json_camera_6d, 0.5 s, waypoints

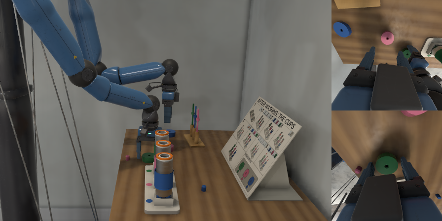R -69 190 1424, -4 96 27, 100 5 -3, 77. L 9 32 1505, -4 96 27, -8 27 -96, 64. Base. Camera 586, 3 -96 -27
{"right": {"position": [-0.069, 0.190, 1.424], "rotation": [0.041, -0.265, 0.963, 0.999, 0.045, -0.030], "gripper": 0.077}, "left": {"position": [0.009, 0.032, 1.505], "rotation": [0.996, 0.054, -0.065, -0.077, 0.265, -0.961], "gripper": 0.064}, "base": [0.000, 0.000, 0.000]}

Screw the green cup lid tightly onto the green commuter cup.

{"right": {"position": [-0.070, 0.197, 1.426], "rotation": [0.044, -0.266, 0.963, 0.999, 0.043, -0.034], "gripper": 0.048}, "left": {"position": [0.009, 0.032, 1.505], "rotation": [0.995, 0.060, -0.077, -0.090, 0.263, -0.961], "gripper": 0.064}, "base": [0.000, 0.000, 0.000]}
